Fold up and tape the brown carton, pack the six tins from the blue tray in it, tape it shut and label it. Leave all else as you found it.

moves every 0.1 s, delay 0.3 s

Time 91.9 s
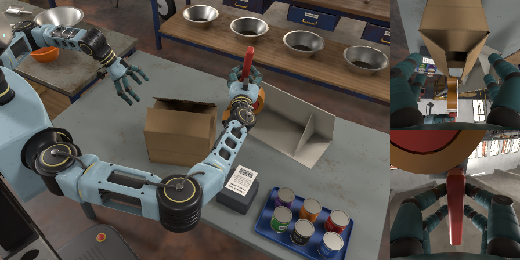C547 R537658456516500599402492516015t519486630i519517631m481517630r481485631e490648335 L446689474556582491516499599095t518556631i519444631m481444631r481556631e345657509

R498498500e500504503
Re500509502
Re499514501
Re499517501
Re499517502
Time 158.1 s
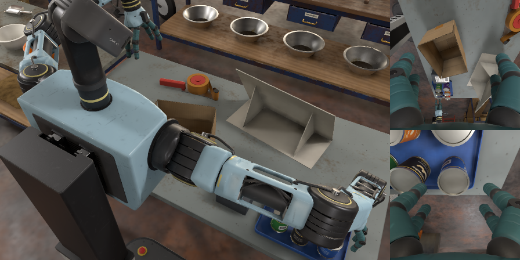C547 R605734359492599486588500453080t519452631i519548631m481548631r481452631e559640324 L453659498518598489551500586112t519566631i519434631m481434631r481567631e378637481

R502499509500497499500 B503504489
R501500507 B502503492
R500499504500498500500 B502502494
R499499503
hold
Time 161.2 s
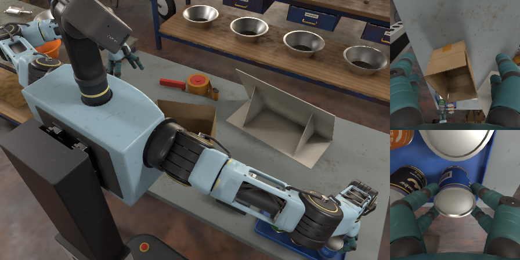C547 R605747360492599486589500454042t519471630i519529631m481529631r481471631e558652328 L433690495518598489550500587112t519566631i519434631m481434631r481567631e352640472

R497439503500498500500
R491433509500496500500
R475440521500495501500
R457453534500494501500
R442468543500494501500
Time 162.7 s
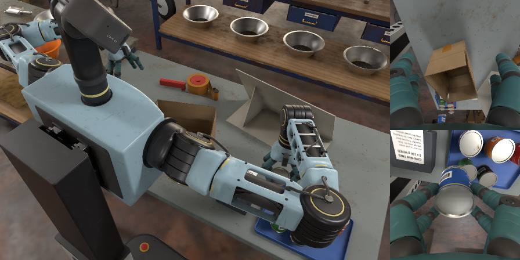C547 R559705395496599485596499471042t519471630i519529631m481529631r481471631e558644326 L433690495518598489550500587112t519566631i519434631m481434631r481567631e352640472

R433481547500494501500e504508576
R435483547500494501500e500490579
R436486546500494501500e495476579
R439490545501494500500e488476574
R441493544501494500500e479477572
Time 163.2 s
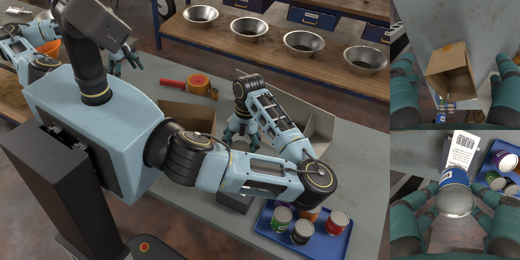C547 R530697415497599485598500480042t519471630i519529631m481529631r481471631e562655354 L433690495518598489550500587112t519566631i519434631m481434631r481567631e352640472

R444497543501494501500e473483565
R446501542501494501500e467490560
R448504541501494501500e463496554
R448506541501494501500
R449507541501494501500
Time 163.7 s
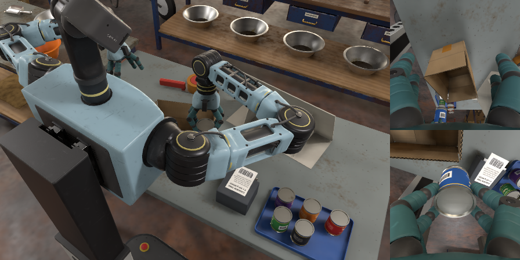C547 R504693435499599484599499489042t519471630i519529631m481529631r481471631e555646387 L432690496518598489550500587112t519566631i519434631m481434631r481567631e352640472

R452507539501494501500t499523493i501463484m501464485r501535486
R466505526
R483502513
hold
Ri501463484m501464485r501535486
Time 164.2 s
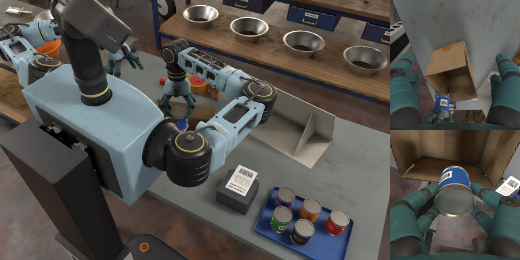C547 R481696453501598483600499498042t519471630i519529631m481529631r481471631e536646410 L432690496518598489550500587112t519566631i519434631m481434631r481567631e352640472

Ri501463484m501464485r501535486
R500500499501500501500i501463483m501464484r501535486
hold
R499510499i501463484m501464485r501535486
R499528499500502500500i501463484m501464485r501536486
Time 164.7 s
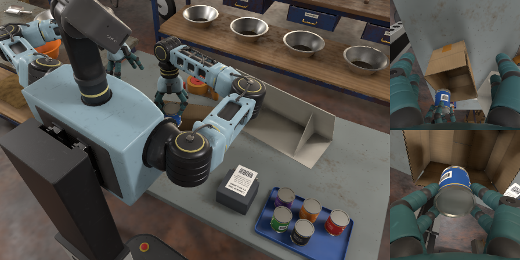C547 R477697456500599484600500500042t519471630i519529631m481529631r481471631e532646412 L433690495518598489550500587112t519566631i519434631m481434631r481567631e352640472

R498546497i501463484m501464485r501536486
R496554495i501463484m501464485r501535486
R496556494i501463484m501464485r501535486e494523497
R497556494i501463484m501464485r501536486e493522497
R498557495i501463484m501464485r501536486e491523497
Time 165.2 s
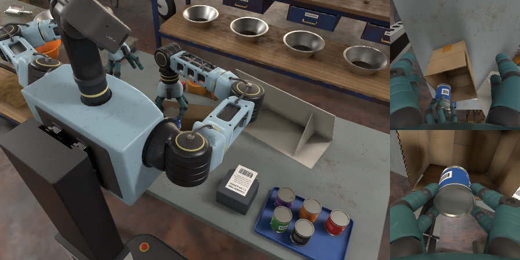C547 R476705457499599484600500498042t519471630i519529631m481528631r481471631e531650412 L432690495518598489550500587112t519566631i519434631m481434631r481567631e352640472

R499557497i501463484m501464485r501536486e489524497
R500552498i501463484m501464485r501535486
R501544499i501463484m501464485r501535486
R501534499i501463484m501464485r502535486
R500527498i501463483m502464484r502536486
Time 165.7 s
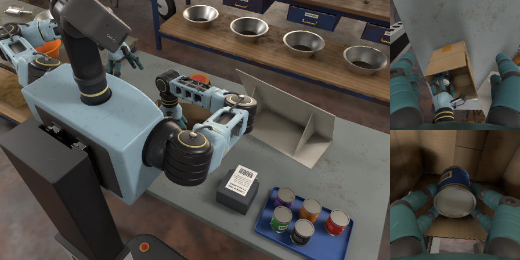C547 R475727455499599483600500498042t519471630i519529631m481528631r481471631e528660411 L432690495518598489550500587112t519566631i519434631m481434631r481567631e352640472

R500518498i502463483m502464484r502536486
Ri502463483m502464484r502535486
Ri502463483m502464484r502535486
Ri502463483m502464484r502536486
Ri502463483m502464485r502536486
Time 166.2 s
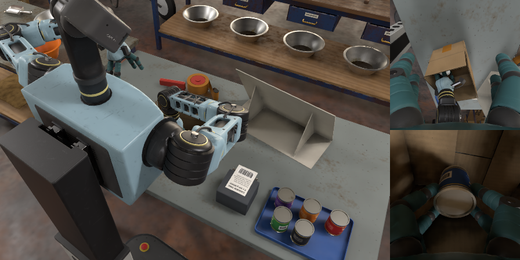C547 R475745455499599483600500498042t519471630i519529631m481528631r481471631e524667410 L432690495518598489550500587112t519566631i519434631m481434631r481567631e352640472

Ri502463483m502464485r502536486
Ri502463483m502464484r502536485
Ri502463483m502464484r502536486
R501499499i502463483m502464484r502535486
Ri502463483m502464484r502535486
Ri502463483m502464484r502536485
R501499498i502463483m502464484r502536485
Ri502463483m502464484r502536486
Ri502463483m502464484r502535486
R500500499t499517496i502471489m502472490r502528491
Rt500506499i501490498m501490498r501510498
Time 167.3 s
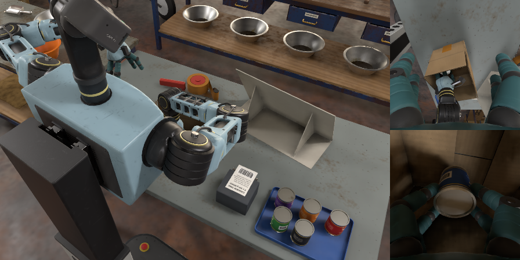C547 R475746455499599484600500498042t519471630i519529631m481528631r481471631e524668409 L432690496518598489550500587112t519566631i519434631m481434631r481567631e352640472

Rt500499500i500501500m500501500r500499500
Rt500497500i500503500m500503500r500497500
Rt500495500i500504500m500505500r500495500
Rt500483500i500517500m500518500r500483500
Rt499482500i500518500m500520500r500481500
Rt499488500i500513500m500513500r500487500
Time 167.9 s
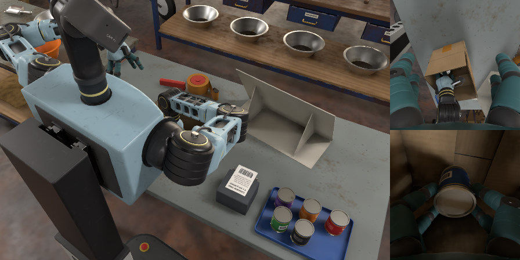C547 R475746455499599484600500498047t519469631i519532631m481531631r481468631e524668409 L432690495518598489550500587112t519566631i519434631m481434631r481567631e352640472

Rr500495500
Ri500501500
R500498498r500501500
R500492498
R501483499
R503468501
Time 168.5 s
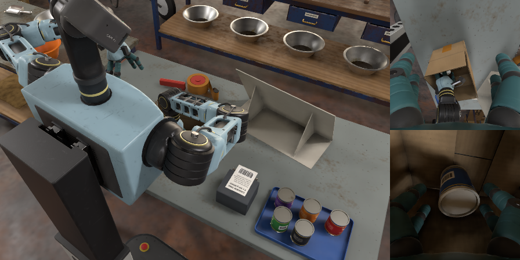C547 R475746455499599484600500498081t518452631i519548631m481548631r481451631e524668409 L432690495518598489550500587112t519566631i519434631m481434631r481567631e352640472

R505453504e511478505
R510439510e513470506
R514431513e512467506
R513426512e510467505
R513428505e511466503
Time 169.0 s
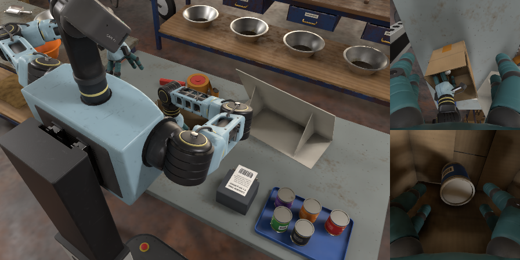C547 R476737456499599484600500498081t518452631i519548631m481548631r481452631e527664410 L432690495518598489550500587112t519566631i519434631m481434631r481567631e352640472

R526443490500496500500
R544462475500492500500
R560481463501485501500
R568492457501479501500
R569499455501475501500
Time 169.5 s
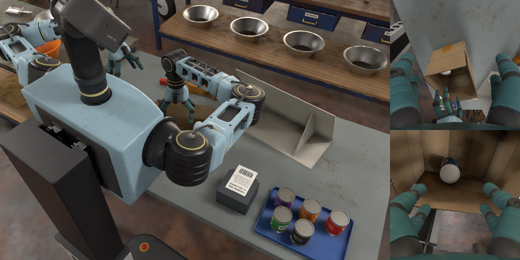C547 R482708460499599485600501499081t518452631i519548631m481548631r481452631e534650410 L432690496518598489550500587112t519566631i519434631m481434631r481567631e352640472

R569502455501473501500e540494438
R568505455500473500500e534493435
R568508455500473500500e527493433
R568512455500473500500e520495432
R568515456501473500500
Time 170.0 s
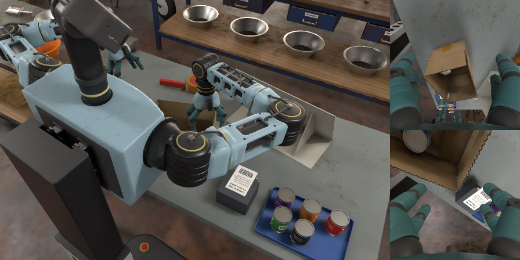C547 R510703443502599489596502528081t518452631i519548631m481548631r481452631e555647388 L433690495518598489550500587112t519566631i519434631m481434631r481567631e352640472

R568518456501473499500
R568519456500473499500
R567519456500473499500
R567519456500473499500
R567519456500474498500
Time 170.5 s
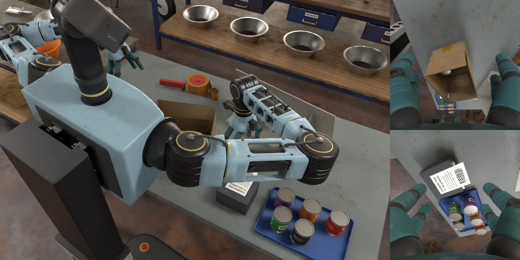C547 R539708425505600492577501564081t518452631i519548631m481548631r481452631e564644358 L432690495518598489550500587112t519566631i519434631m481434631r481567631e352640472

R566519456500474498500
R566519456500474498500
R566519457500473498500
R567518457500473497500
R566519457500473497500
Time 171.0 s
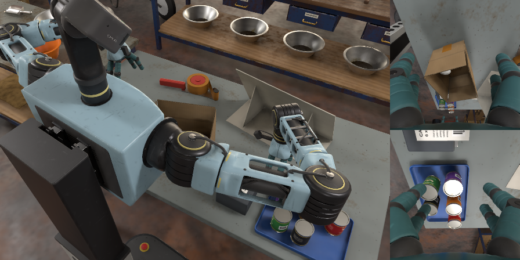C547 R569717407508600496546500589081t518452631i519548631m481548631r481452631e561643335 L432690495518598489550500587112t519566631i519434631m481434631r481567631e352640472

R565519458500474496500
R561521460500474496500
R553524465499474496500
R543526472499475496500
R527520482499482497500
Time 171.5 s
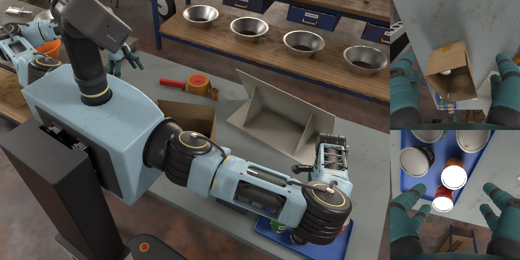C547 R598725389512599500507499600081t518452631i519548631m481548631r481452631e558642326 L433690495518598489550500587112t519566631i519434631m481434631r481567631e352640472

hold
R503502498
hold
hold
hold
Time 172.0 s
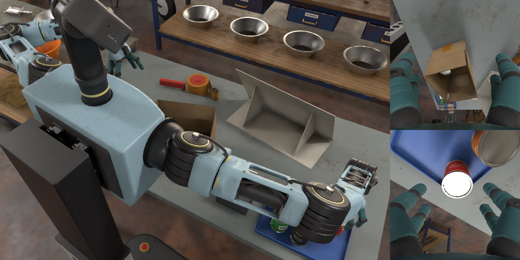C547 R615734378515599503476500597081t518452631i519548631m481548631r481452631e559644328 L433690495518598489550500587112t519566631i519434631m481434631r481567631e352640472

hold
R498500501
hold
R498500501
hold
hold
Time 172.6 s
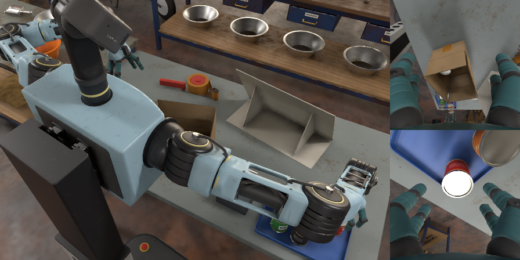C547 R615734379515599503476500597081t518452631i519548631m481548631r481452631e559644329 L433690495518598489550500587112t519566631i519434631m481434631r481567631e352640472

hold
R501511502t500506500i500496500m500495500r500505500
R503523504
R503530504t500506500i500496500r500505500
R502528502t500506500i500496500m500495500r500505500
R500521500t500506500i500495500m500495500r500505500
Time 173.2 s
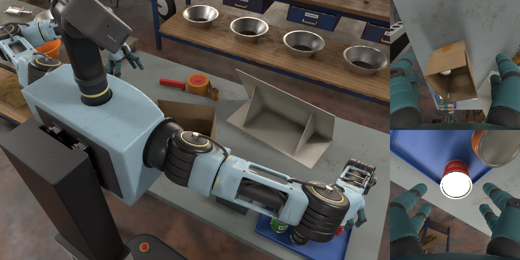C547 R615736379515599503476500597076t518454631i519547631m481547631r481454631e559645329 L433690495518598489550500587112t519566631i519434631m481434631r481567631e352640472

R499513499t500505500m500495500r500505500
R498506500t500505500i500495500m500495500r500505500
Rt500505500i500495500m500495500r500505500
Rt500505500i500495500m500495500r500505500
Rt500501500i500495500m500495500r500505500
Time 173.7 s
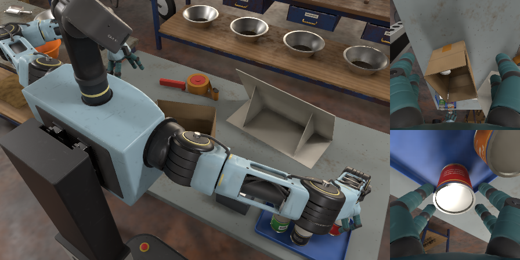C547 R616746380515599503476500597062t518463631i519541631m481540631r481461631e560650335 L433690495518598489550500587112t519566631i519434631m481434631r481567631e352640472

Rt500499500i500495500m500495500r500505500
Ri500495500m500495500r500505500
Ri500495500m500495500r500505500
Ri500495500m500495500r500505500
Ri500500499m500495500r500502500
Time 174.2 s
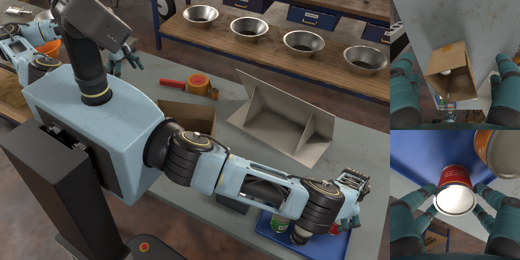C547 R616747380515599503476500597052t518466631i519534631m481533631r481467631e560650335 L433690495518598489550500587112t519566631i519434631m481434631r481567631e352640472

Ri500501500m500495500r500500499
Rt500504500i500493499m500494499r500507499
Rt500514498i500478495m500480494r500522494
Rt500523494i500465488m500467487r500535487
R499498499t500525492i500462484m500464483r500537484
R499493499
R499484499i500461484m500466484r500534485
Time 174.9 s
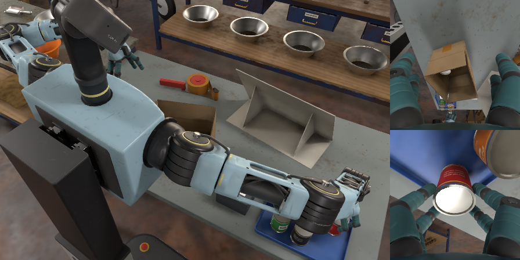C547 R616747380515599503476500597048t519467631i519531631m481527631r481472631e560650335 L433690495518598489550500587112t519566631i519434631m481434631r481567631e352640472

R499469500
R498454500500498500500t499523493i500462484
R495440501499490501500
R489435503498481501500
R474443513497475502500
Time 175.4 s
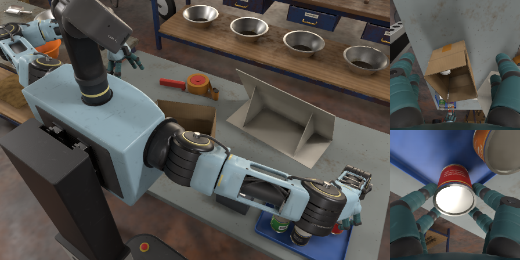C547 R616743380515599503476501597046t519469630i519531631m481525631r481474631e560648333 L433690495518598489550500587112t519566631i519434631m481434631r481567631e352640472

R458456523496472503500
R445469531496471503500
R438477536497471503500
R435482537497471503500
R434484538498471503500
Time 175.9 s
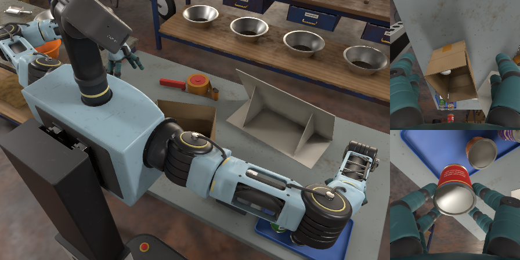C547 R609719384513599504452503588046t519469630i519531631m481525631r481474631e557640324 L433690495518598489550500587112t519566631i519434631m481434631r481567631e352640472

R434485538498471503500
R434485538498471503500
R434484538498471503500e511505523
R434484537499471503500e512503531
R435484537499471503500
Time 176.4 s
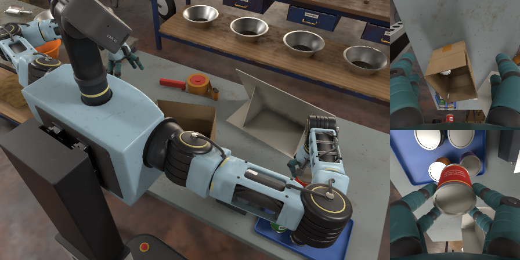C547 R582711399509600504420504559046t519469630i519531631m481525631r481474631e557640325 L433690495518598489550500587112t519566631i519434631m481434631r481567631e352640472

R434484537499471503500
R434484538500471503500
R434484538500471503500
R435484537501471503500
R435484537501471503500
